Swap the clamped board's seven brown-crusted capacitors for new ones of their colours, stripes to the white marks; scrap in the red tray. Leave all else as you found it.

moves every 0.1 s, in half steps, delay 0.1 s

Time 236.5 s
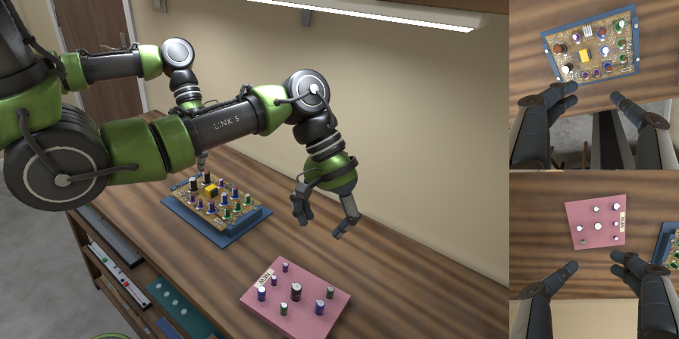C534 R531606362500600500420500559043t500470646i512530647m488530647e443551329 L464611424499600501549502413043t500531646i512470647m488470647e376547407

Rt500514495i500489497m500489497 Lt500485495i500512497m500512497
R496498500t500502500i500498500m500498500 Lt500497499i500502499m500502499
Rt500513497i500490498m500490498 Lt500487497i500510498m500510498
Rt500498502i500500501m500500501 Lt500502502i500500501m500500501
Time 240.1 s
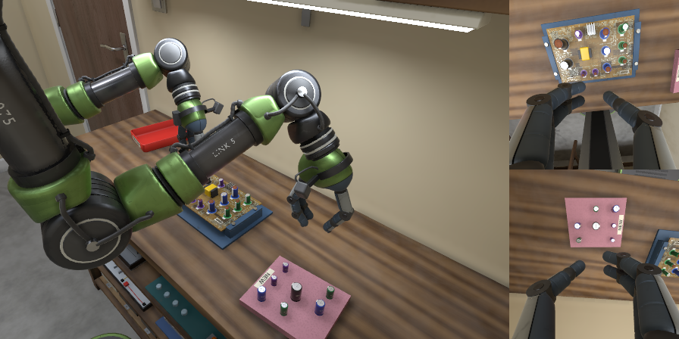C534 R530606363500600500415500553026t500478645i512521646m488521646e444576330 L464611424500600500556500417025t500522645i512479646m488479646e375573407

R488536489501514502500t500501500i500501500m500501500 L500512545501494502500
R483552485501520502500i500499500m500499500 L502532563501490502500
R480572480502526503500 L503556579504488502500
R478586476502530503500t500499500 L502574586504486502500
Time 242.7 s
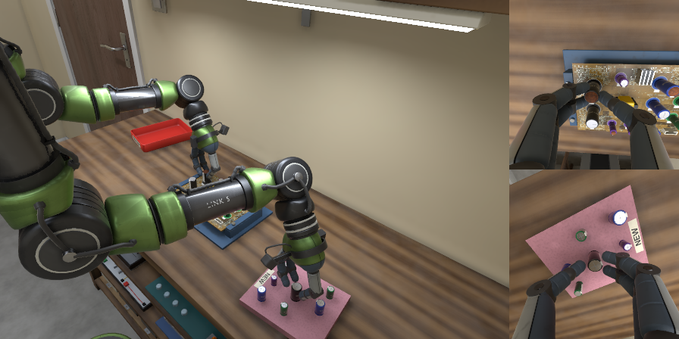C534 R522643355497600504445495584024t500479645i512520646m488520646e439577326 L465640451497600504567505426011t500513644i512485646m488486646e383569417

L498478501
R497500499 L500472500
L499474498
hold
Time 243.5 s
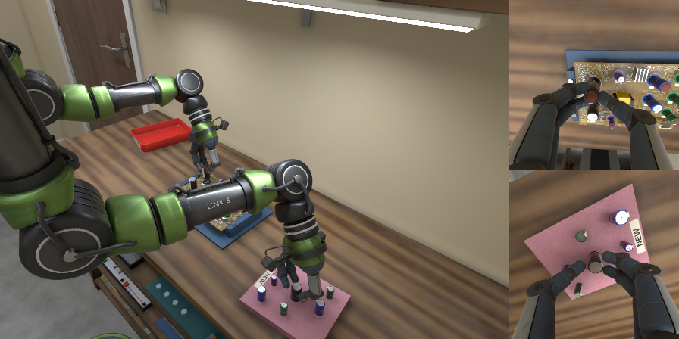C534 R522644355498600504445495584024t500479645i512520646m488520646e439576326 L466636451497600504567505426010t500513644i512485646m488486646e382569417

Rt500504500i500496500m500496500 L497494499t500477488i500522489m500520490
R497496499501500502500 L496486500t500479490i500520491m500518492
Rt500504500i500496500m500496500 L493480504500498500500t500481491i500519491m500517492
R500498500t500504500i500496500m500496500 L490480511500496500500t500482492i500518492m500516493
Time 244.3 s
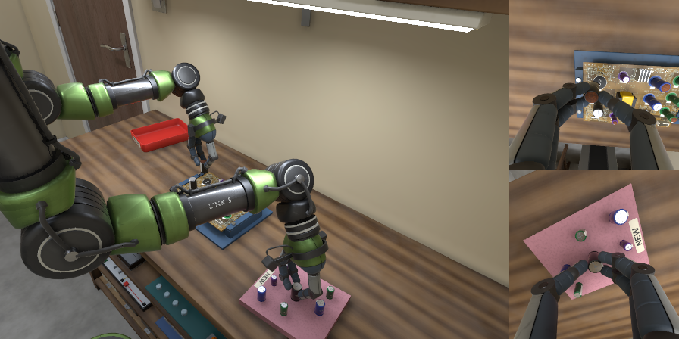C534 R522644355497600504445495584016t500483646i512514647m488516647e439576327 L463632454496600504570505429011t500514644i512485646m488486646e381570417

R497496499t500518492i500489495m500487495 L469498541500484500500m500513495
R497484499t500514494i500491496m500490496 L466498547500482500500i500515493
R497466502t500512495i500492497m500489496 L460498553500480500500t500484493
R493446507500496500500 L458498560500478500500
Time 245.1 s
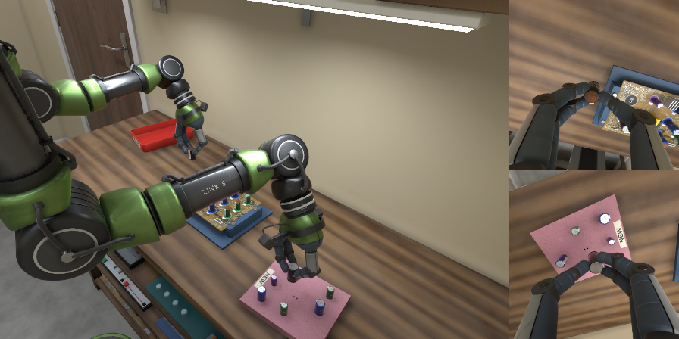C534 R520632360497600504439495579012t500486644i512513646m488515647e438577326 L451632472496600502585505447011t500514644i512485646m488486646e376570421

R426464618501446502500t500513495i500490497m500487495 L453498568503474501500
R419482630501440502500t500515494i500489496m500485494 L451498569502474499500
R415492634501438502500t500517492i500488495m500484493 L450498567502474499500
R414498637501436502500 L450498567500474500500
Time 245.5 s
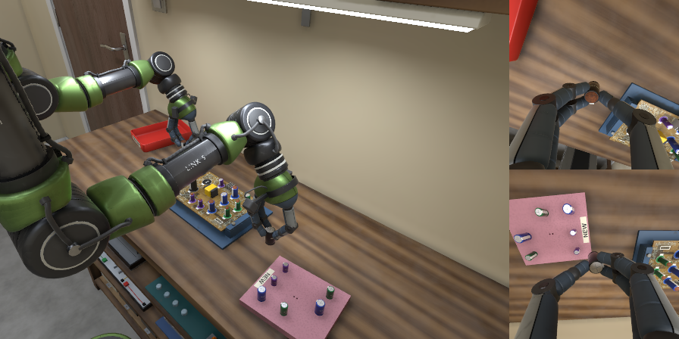C534 R508626381495600502418495557011t500486644i512513646m488515647e436577327 L444632484495600502592505461011t500514644i512485646m488486646e374570424

R414500637501436502500t500516493 L453498568500474500500
R414500637502436503500 L453498568500474500500
R413500640502436503500 L453498568500474500500
R415500639502438503500 L452498566501474502500
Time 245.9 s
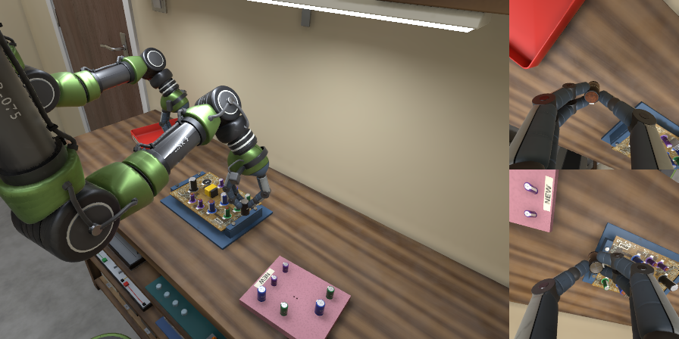C534 R494626404494600500403494522011t500486644i512512646m488515646e437576332 L436632496495600501597505476011t500514644i512485646m488486646e372569428

R416500636501438502500 L452498566503474501500
R419498630502440503500 L452498566503474501500
R423498622502444503500 L455498564502474499500
R430498610502448503500 L456498561500476500500
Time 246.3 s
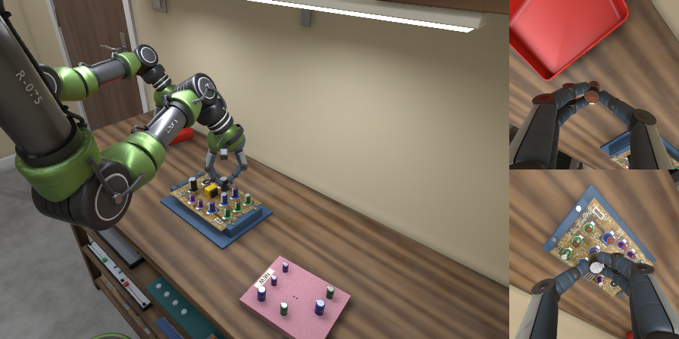C534 R480626428493600497401493486011t500486644i512512646m488515646e439574343 L428632508495600500599505491011t500514644i512485646m488486646e371567433

R439500598501454502500 L462496555500478500500
R448500583503462501500 L464498549500480500500
R457506567503470501500 L470498543502482499500t500485494
R468514551503476501500 L473500536503486501500
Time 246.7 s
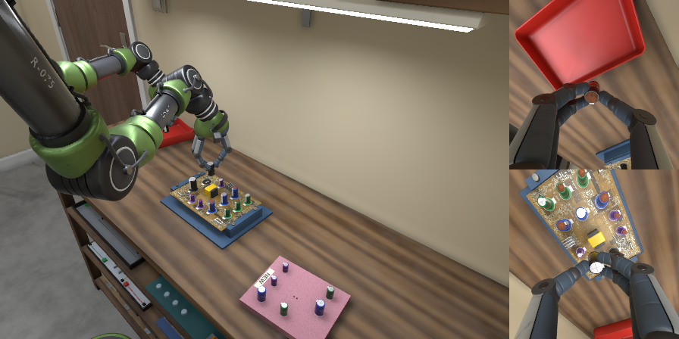C534 R470627445494600496408492461011t500486644i512512646m488515646e439571354 L422632518495600499600505504011t500514644i512485646m488486646e370565439

R478528536501482502500t500511496i500492497m500488495 L478502528501488502500
R485540521501488502500t500510496 L482508523501490502500
R490544511 L486512516500492500500
R495538503 L490512511
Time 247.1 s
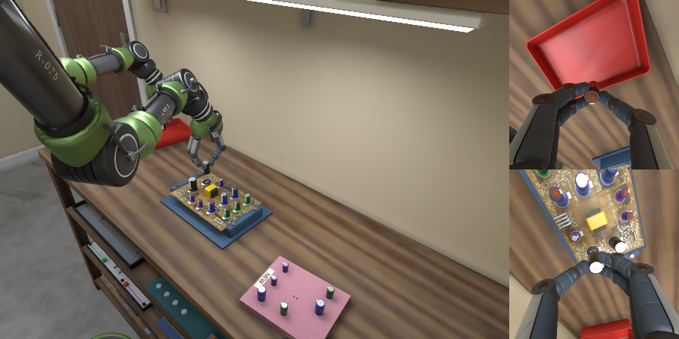C534 R466632451493600495413492452011t500485645i512512646m488515646e438569360 L418634524495600499599505512011t500514644i512486646m488486646e370563443

R498526501 L496508505
L498502501
hold
hold
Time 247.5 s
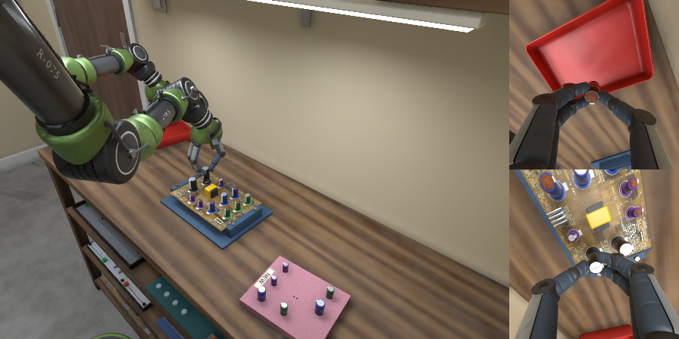C534 R466636452493600495413492451011t500485645i512512646m488515646e438568361 L417635525495600499599505513011t500514644i512486646m488486646e370562444

hold
L501498497500498500500
hold
R502498496
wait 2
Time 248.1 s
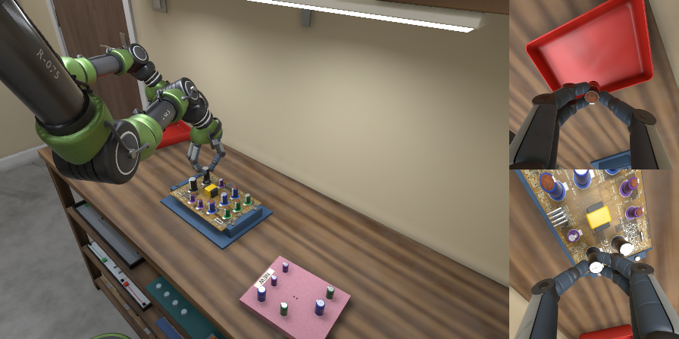C534 R466636452493600496413492451011t500485645i512512646m488515646e438568361 L417635525495600499599505514011t500514644i512486646m488486646e370562444

hold
R502500496501492502500 L499500498
R501500494504488502500 L501504502
R501502494503486505500 L501510502
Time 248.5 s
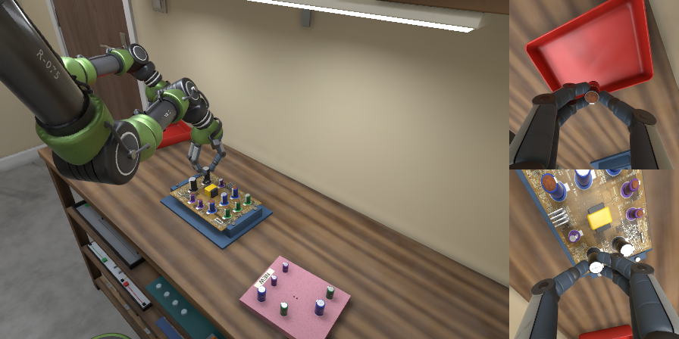C534 R466636452493600496414492449011t500485645i512512646m488515646e439568361 L417636525495600499599505514011t500514644i512486646m488486646e370562444

R500504496503488505500 L501518502
R501506497 L500526500
R501506497 L500532500
R501506497 L499534498
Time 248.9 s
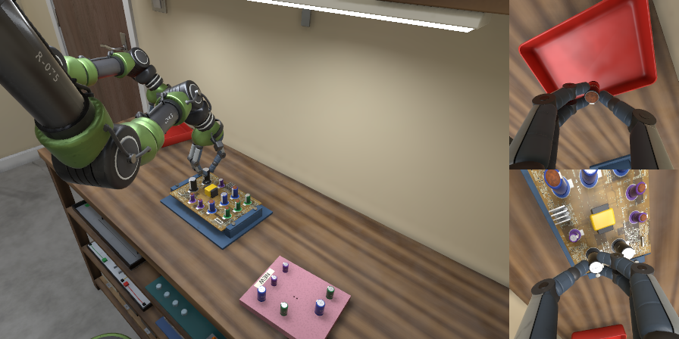C534 R466637451491600497418491444011t500485645i512512646m488515646e439569359 L417639526495600499599505514011t500514644i512486646m488486646e370561446

R501506497 L500532496
R500510496 L500526496
R500514496 L501516497
R498516494t500513495i500491497m500487495 L501508497
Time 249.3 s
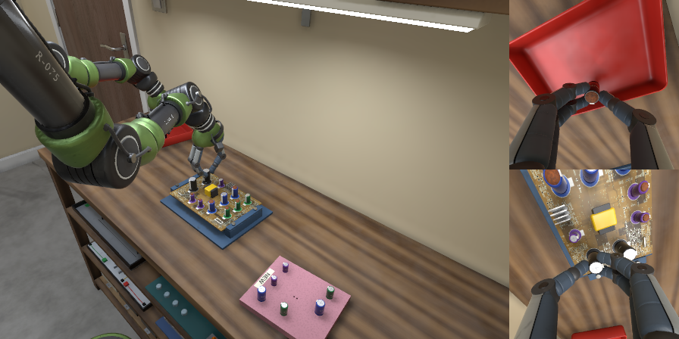C534 R466638452491600497418491444011t500485644i512512646m488515646e439569359 L417645526495600499599505514011t500514644i512486646m488486646e371559448

R498518494t500514494i500490496m500485494
Rt500516493i500489495m500484493
hold
Rt500515494m500483493
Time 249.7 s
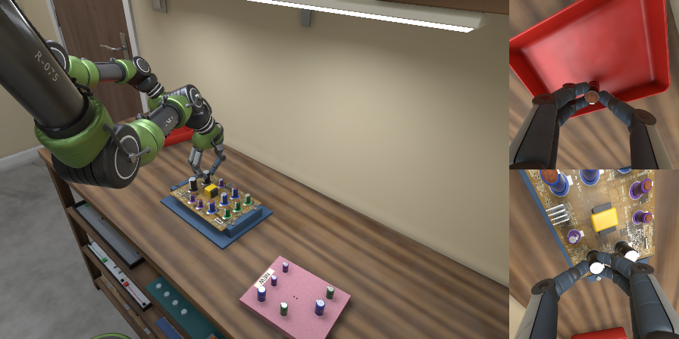C534 R466640451491600497418491444011t500486644i512512645m488515646e439569359 L417646526495600499599505514011t500514644i512486646m488486646e371559449

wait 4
L503496498
hold
hold
hold
R498506494t500511496i500491497m500487495 Lt500489496i500512496m500510496
R498504494t500504499i500497499m500495499 L501496497t500496499i500504499m500504499
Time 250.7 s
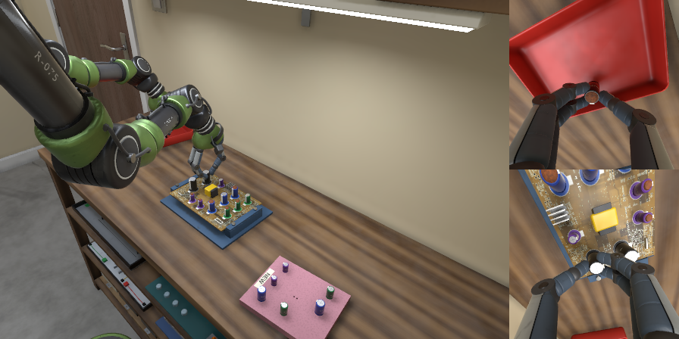C534 R466640451491600497418491444011t500486644i512512645m488515646e439569359 L417646526495600499599505514011t500514644i512486646m488486646e372559449

R498502494t500499500i500501500m500501500 L501494497t500501500i500499500m500499500
R500498496t500498500i500502500m500502500 L501490497t500502500i500498500m500498500
R500490496i500502500m500502500 L501482497t500503500i500497500m500497500
R500478496 L500472496i500497500m500497500
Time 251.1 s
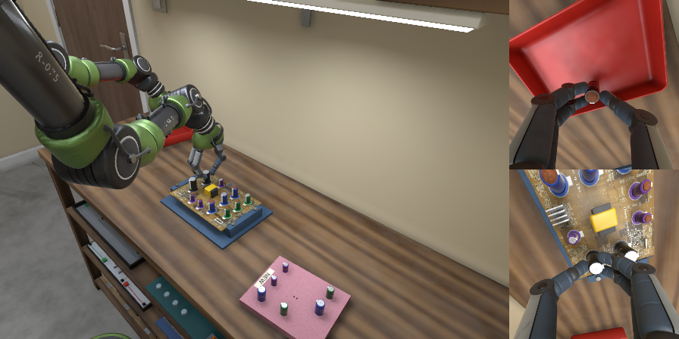C534 R466640451491600497418491444015t500484644i512514645m488517646e439569359 L418645526495600499599505514015t500516645i512483646m488485646e371559448

R500464496502506499500 L502456492500502500500m500497500
R503458493502514499500 L506446487t500502500
R508462483500528500500 L513442475500506500500t500502500m500498500
R514474470500544504500t500499500i500503500 L522444464500508500500t500502500i500499500
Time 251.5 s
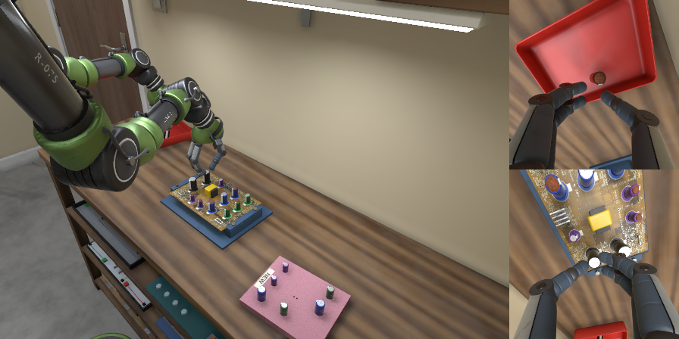C534 R466634451491600498415491448016t500483644i512515645m488518646e439570358 L418638525495600499599505513020t500519645i512481646m488482646e371561446

R522486453501560509500t500498501i500503501m500501500 L533460451500512500500t500502500
R529494441503574512500t500497501i500503501 L541476441500514500500m500499500
R533498432507588515500i500502501 L544490432500516500500
R536500430510598515500 L548496430500516500500
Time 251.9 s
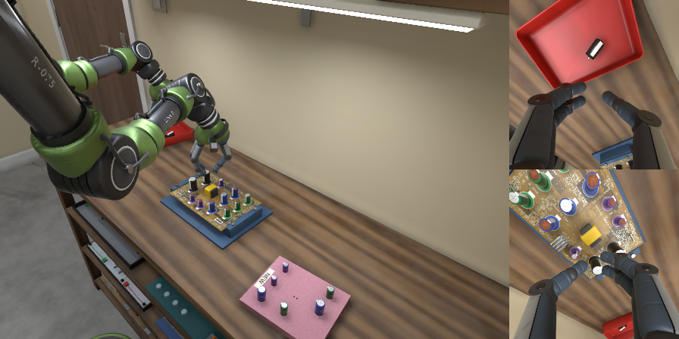C534 R470632443486599503403487481020t500482645i512517646m488518646e439571355 L424632517495600500600505506023t500521645i512480646m488481646e370565439

R534500426512606516500i500501500 L548498427500518500500
R535500428515610516500i500501500 L548498427500518500500
R533500429518616517500 L547498428500518500500
R533502429519618519500 L547498428500516500500
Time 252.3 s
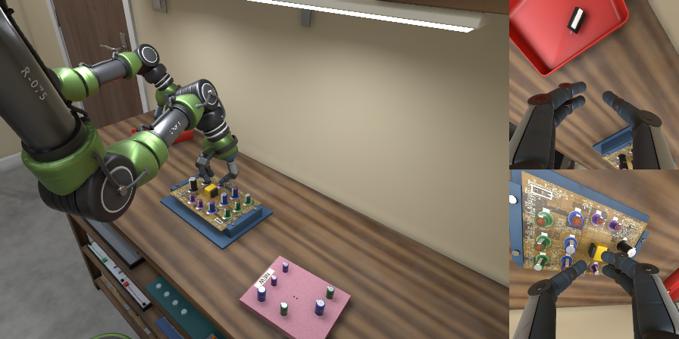C534 R475632432484596522411476539021t500481645i512519646m488519646e440573346 L432631505495600501600505495024t500521645i512480646m488480646e371568432

R532502428521622518500t500499500 L548498430500516500500
R532500428521622518500 L547498428500518500500
R532500428520624516500 L547500428500518500500
R532500430520624516500 L548498430499518498500
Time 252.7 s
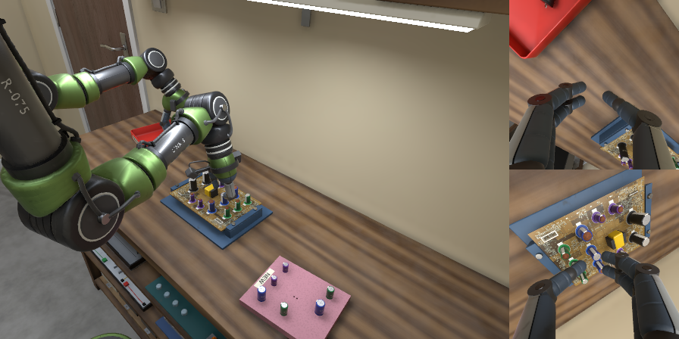C534 R481632420497591541461461583022t500480645i512519646m488519646e438576335 L439631493495600501599505485024t500521645i512480646m488480646e372570426

R532500430520624516500 L548500430499516498500
R532500430518624517500 L548498430499516498500
R532500430515624516500 L548498430500518500500
R532500430513624518500 L547498428500518500500
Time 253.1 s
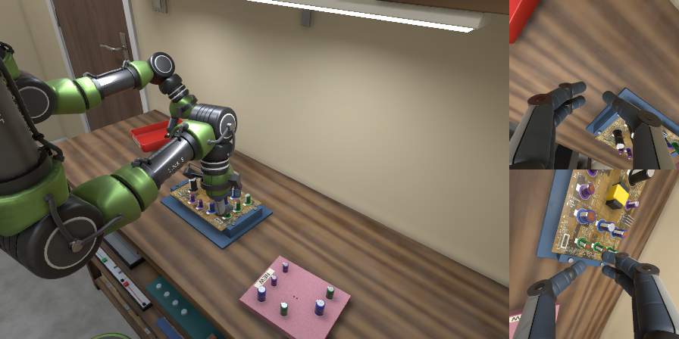C534 R487632408521587545529450582022t500480645i512519646m488519646e434577326 L448631481495600502597505476024t500521645i512480646m488480646e373571422

R530500431510624520500 L547500428500518500500
R530498431511624521500 L547500428500516500500
R531498433509626522500 L548500430499516498500
R533498432509626522500 L548498430499518498500
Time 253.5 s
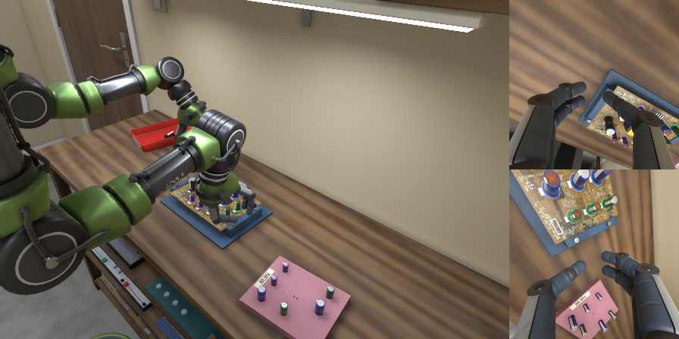C534 R492632396539588528580453536022t500480645i512519646m488519646e430577321 L456632468495600502594505466024t500521645i512480646m488480646e375571418

R533498432508626523500 L546498431499518498500
R533498432508626523500 L546498431500518500500
R534498434509628522500 L545498429498516501500
R534498434508628521500 L547498428498516501500
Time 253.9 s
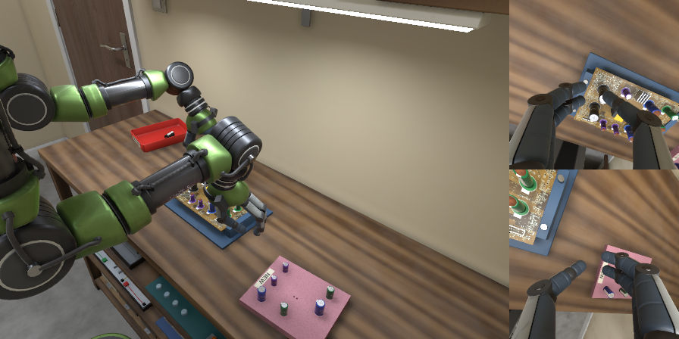C534 R498632384538592503588465468022t500480645i512519646m488519646e428577319 L464631456496600503590505456024t500521645i512480646m488480646e378571416

R534498434510626520500 L547500428500518500500
R533498432510624520500 L546500431499518498500
R533498432512622519500 L546498431499518498500
R534498434512620516500 L544498432499516498500
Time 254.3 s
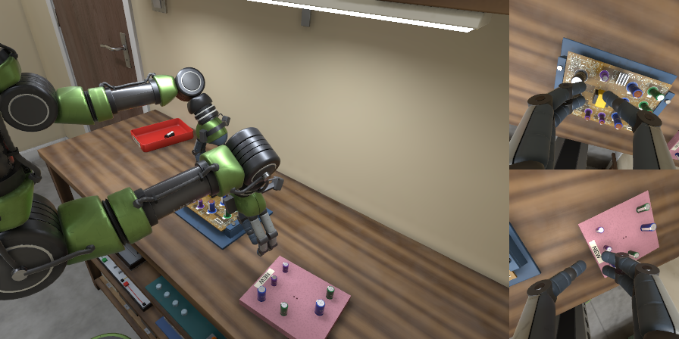C534 R504632372521597486545477414022t500480645i512519646m488519646e427577319 L472632444496600503585505447024t500521645i512480646m488480646e382570413

R532498435513614513500 L544498432500516500500
R531498437514608510500 L542498436500516500500
R531498440513600506500 L540498439500514500500
R529498444514594503500 L536498444499514498500
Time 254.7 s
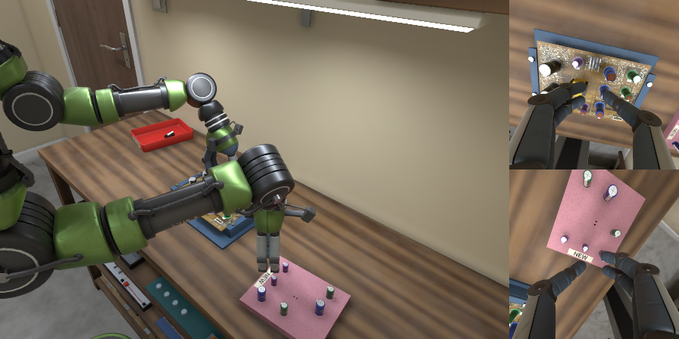C534 R509632361503599486482487403022t500480645i512519646m488519646e425577319 L479631433496600503579506439024t500521645i512480646m488480646e387568411

R526502451512584500500 L533498451499512498500
R522508456511576498500 L527498457499512498500
R519516462508564497500 L521500463500510500500
R514524465506556498500 L520498468500508500500
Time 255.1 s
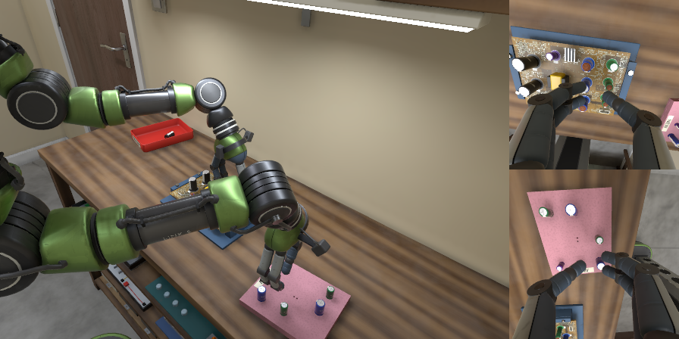C534 R514633353497600494437493422022t500480645i512519646m488519646e422576320 L485632424496600503574505433024t500521645i512480646m488480646e391567410

R509530473503544498500 L514502474500506500500
R506534480502534499500 L512506481
R503534486500524500500 L506518487
R502530489499518498500 L504528491499502498500
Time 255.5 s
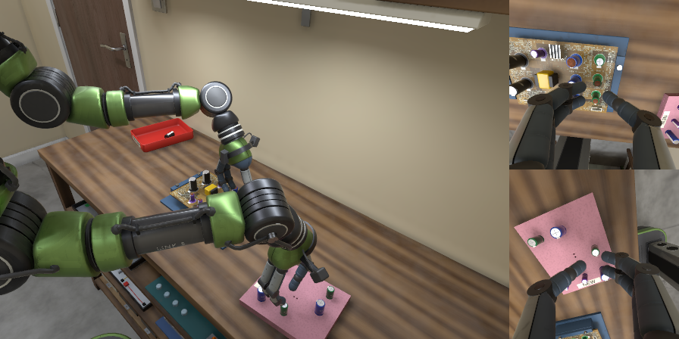C534 R516638348496600497419495441022t500480645i512519646m488519646e420576320 L488632420496600504572505431024t500521645i512480646m488480646e394565409

R501524494 L501532494
R498516497499506498500 L499528498
R497508499 L497518499
R497502499
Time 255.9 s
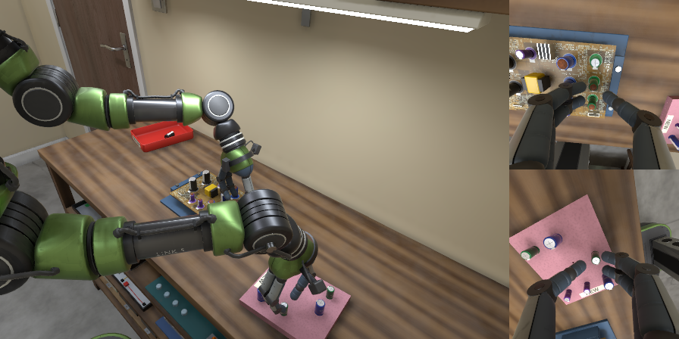C534 R516642347496600497416495446022t500480645i512519646m488519646e420576320 L489638419496600503572505430024t500521645i512480646m488480646e395565409

hold
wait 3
R496498500 L496498500
L494498502
hold
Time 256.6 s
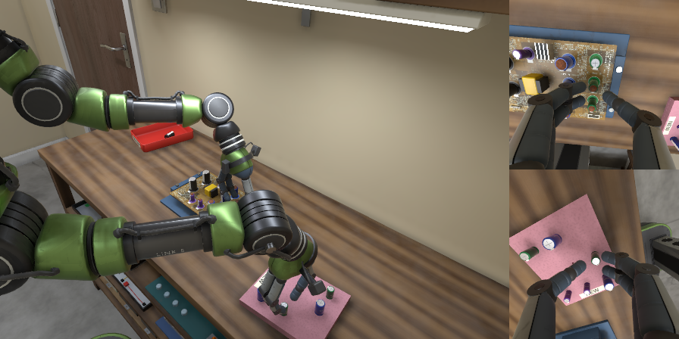C534 R516643347496600497416495447022t500480645i512519646m488519646e420576320 L489638419497600503572505430024t500521645i512480646m488480646e396565409

R497498502
hold
L498500501
hold
Rt500501500i500499500m500499500 Lt500499500i500501500m500501500
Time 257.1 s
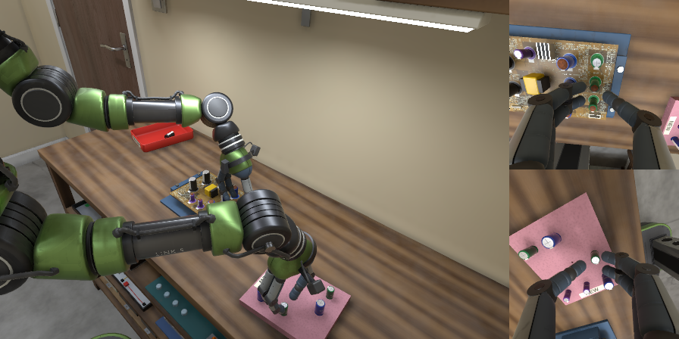C534 R516643348496600497416495447022t500480645i512519646m488519646e420576320 L488638419497600503572505430024t500521645i512480646m488480646e395565409

R498500497t500507497i500494498m500495498 L498504501501500502500t500493498i500506499m500505499
R498502497500502500500t500502500i500498500m500498500 L498510501t500498500i500502500m500502500
R498506497t500508497i500493498m500493498 L500516500t500491497i500507498m500507498
R499508498t500499501i500500501m500500501 L500518500t500499500i500501500m500501500
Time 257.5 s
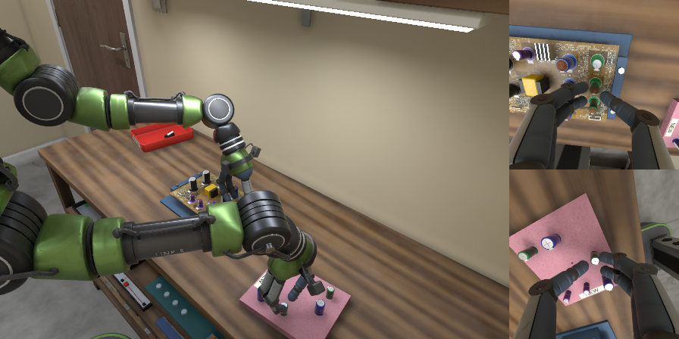C534 R516643347496600497415495447015t500483644i512516646m488516646e420576320 L488640419496600504572506430017t500517644i512483646m488483646e396564409

R497512499t500506498i500494498m500495498 L500516500t500502501i500499501m500499501
R497512499t500497502i500503501m500503501 L497512499
R497514499t500497502
R497510499 Li500499500
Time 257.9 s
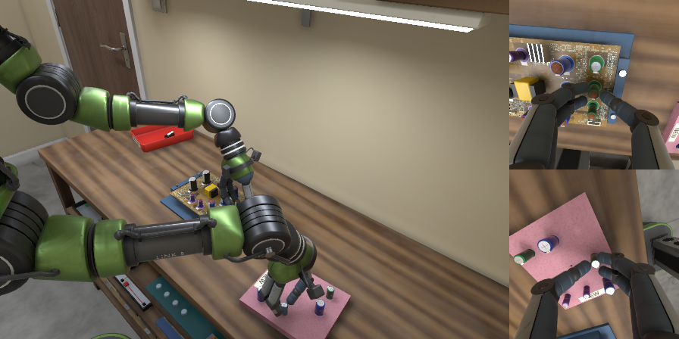C534 R516645347496600497415495447011t500486644i512513645m488514645e420576320 L489642419496600504571506430018t500518645i512483647m488483647e397564409

R497508499m500502501
hold
Lm500499500
hold
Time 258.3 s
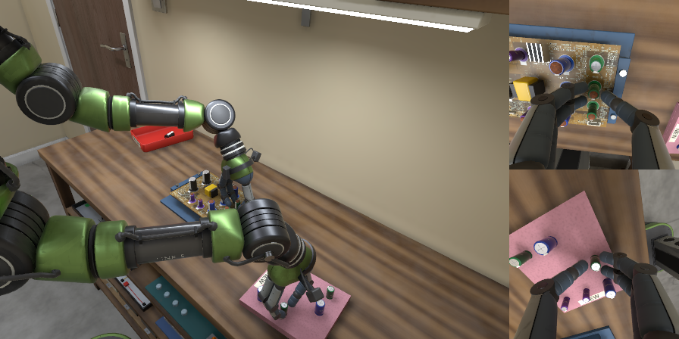C534 R516647347496600497415495447017t500483646i512516646m488517646e420576320 L489643419496600504572506430019t500519645i512483647m488483647e397564409

hold
L496498500501498497500t500496500i500505500m500505500
hold
Lt500496500i500505500
L499498498t500496500i500505500m500505500
Lt500496500i500505500m500505500
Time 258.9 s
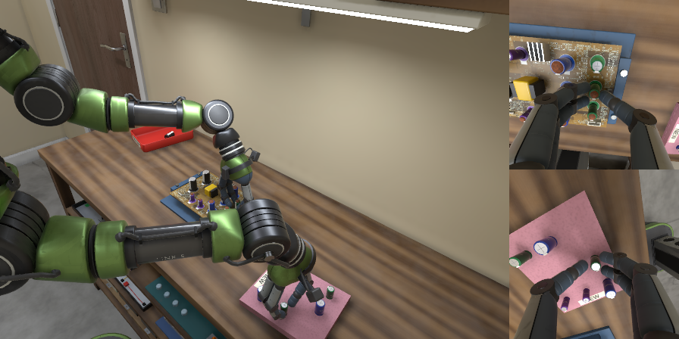C534 R516647347496600497415495447017t500483646i512516646m488517646e420576320 L488643419497600504572505431011t500515645i512487647m488487647e396564409

L501498497t500501500i500501500m500505500
L501498497t500501500i500500499m500505500
L501500497t500499500i500503499m500501500
L502498496t500486495i500513495m500508496
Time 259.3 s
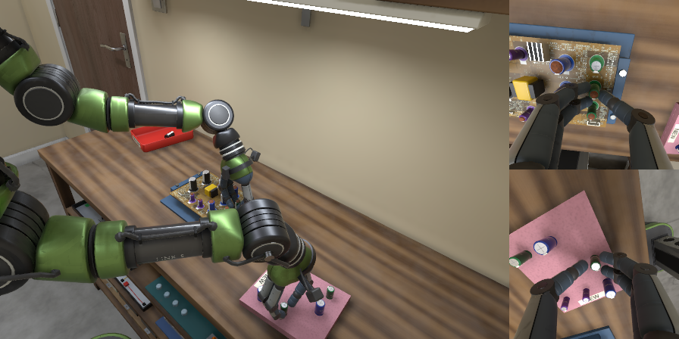C534 R516647347496600497415495447017t500483646i512516646m488517646e420576320 L489643419497600504572505431008t500515646i512486648m488492647e396564409

Lt500475487i500522490m500516491
L501494497t500470481i500529485m500522487
Lt500474483i500530485m500516490
L499488498t500476485i500531484m500512493
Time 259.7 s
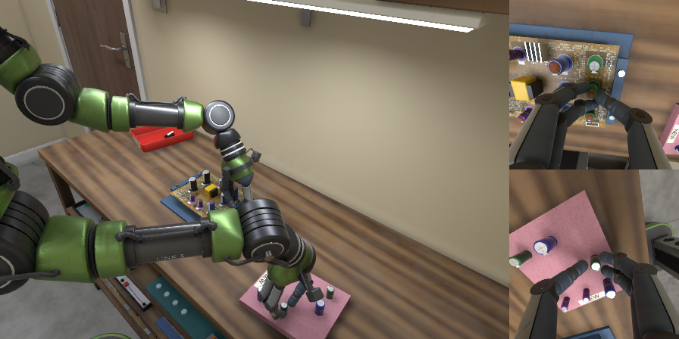C534 R516647347496600497415495447017t500483646i512516646m488517646e420576320 L489643419496600504572505431000t500508643i512486647m488502642e397564409

L499486498
L498482497i500532484
L501478497
L501474497
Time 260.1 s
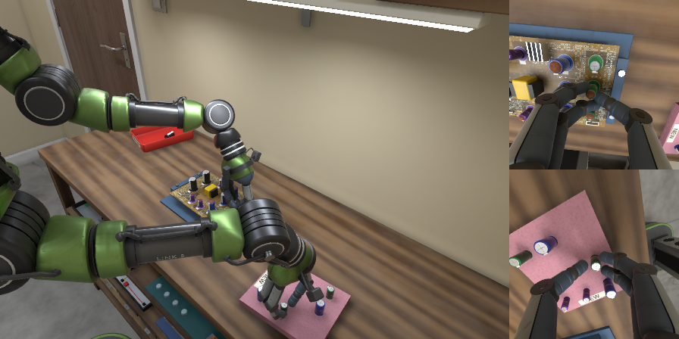C534 R516647347496600497415495447017t500483646i512516646m488517646e420576320 L489642419496600504572505431000t500508643i512485648m488504641e396564409

L499480498
L497488499t500480489i500531484m500509495
L497492502t500485493i500526487m500505497
Lt500491497i500522490m500501500
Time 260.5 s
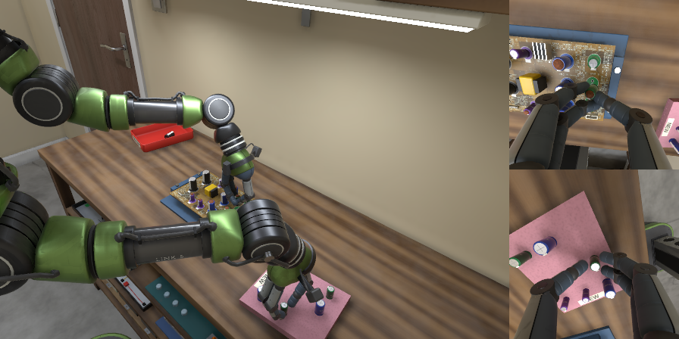C534 R516647347496600497415495447017t500483646i512516646m488517646e420576320 L489638418497600504572505431000t500507642i512485648m488503641e396564408

Lt500494498i500520491m500499501
Lt500493497
Rt500504500i500497500m500496500 Lt500493497i500517493m500499500
Rt500505500i500496500m500495500 L497490499t500495498i500515494m500498501
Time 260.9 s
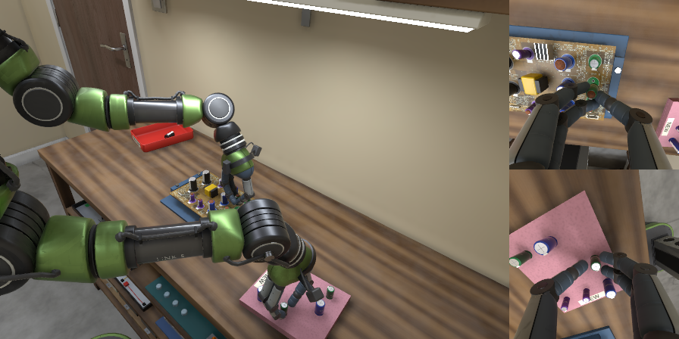C534 R516647347496600497415495447017t500483646i512516646m488517646e420576320 L489638419497600504572505431000t500509644i512486648m488502642e396564408

R497498499501500502500t500505500 L495478503t500496499i500514494m500497501
Rt500505500i500496500m500495500 L487464513500498500500t500497500m500496502
Rt500505500i500496500m500495500 L475454528500494500500t500497500i500513495
Rt500501500i500496500m500495500 L455458552500486500500t500497499i500512496m500497502
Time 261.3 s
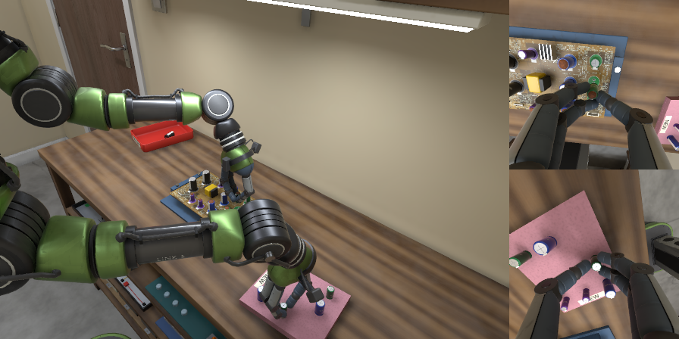C534 R516647347495600497415494447008t500487646i512513646m488512647e420576320 L489635419497600504572505431001t500511645i512487647m488500643e395565408

Rt500503498i500499499m500498499 L435466577500480500500i500510496m500498501
Rt500508496i500496498m500495497 L414482599500474500500t500495497
Rt500513494i500493497m500493496 L401490617500472500500t500495498i500509496
R498490501i500492497m500492496 L393498627500470500500t500494498
